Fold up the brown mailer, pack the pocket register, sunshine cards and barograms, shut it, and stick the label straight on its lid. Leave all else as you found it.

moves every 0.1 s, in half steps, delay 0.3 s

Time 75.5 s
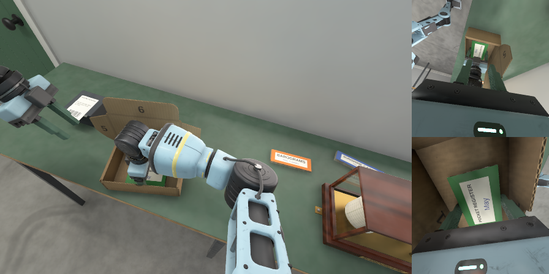C554 R462660324500600500492500400085e532601291 L422606329545589495511500599038e334562288

hold
R500470500e503480508
R502438500
R516410500
R538408494
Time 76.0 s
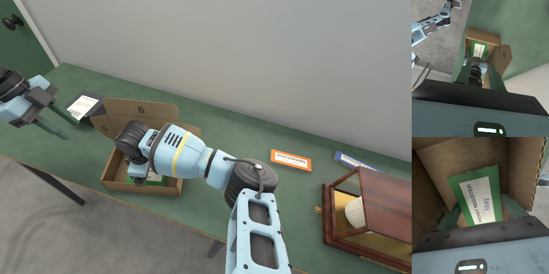C554 R462660324500600500492500400093e532601291 L422606329545589495511501599038e334562288

R577428491
R612462489498500500475
R629486487
R633494487
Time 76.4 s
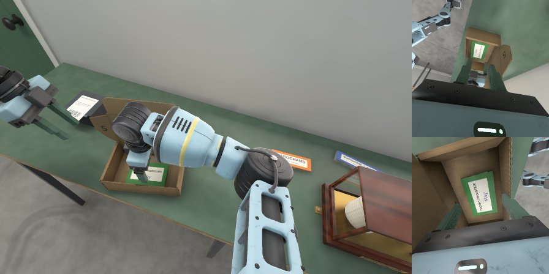C554 R466643323500600501492501400093e537594292 L422606329545589494511501599038e334562288

R632498489500502500500
R630498493500506500500e594474429 L494500501
R631496497502510502500e586470426 L473502511
R631496501502514504500e577472421 L448504524
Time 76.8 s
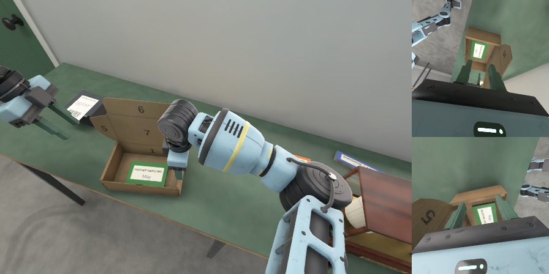C554 R495638320499600500492500400068e559590283 L422606329545589495511501599038e334562288

R630498507503518506500e566474422 L435506532
R630494511503520508500 L431504532
R631494515503524510500 L429506532
R631494521503528510500 L429506532
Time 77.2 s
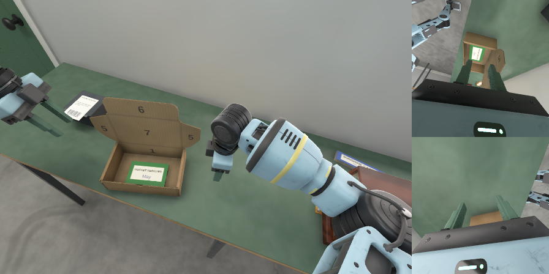C554 R523637320497600502483501401068e577585266 L415606332545589495511500599038e332562286

R630496523505530509500 L431506532
R628494526505532511500 L431504532
R628494524505532511500 L439504529e493496493
R626492524505530511500 L450504524
